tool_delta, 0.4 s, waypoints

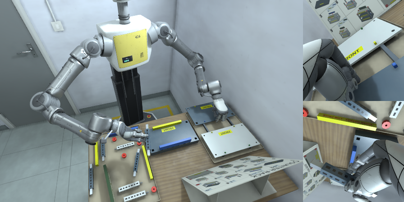R -46 669 422, 99 -6 -14, 9 97 23, 14, tips 16 38 136, 28 69 138, 7 69 139, -11 44 71. L 417 838 644, 6 98 -20, -27 21 94, 0, tips 22 -47 87, 19 -50 134, 7 -47 80, -11 -44 71. Base. Camera 871, -2 71 71, 100 2 0

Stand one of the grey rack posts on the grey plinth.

R467489555535507539486t505526491i498488497m499488495r500500500 Lt500500500i499499501m500501501r500500500 B500500500
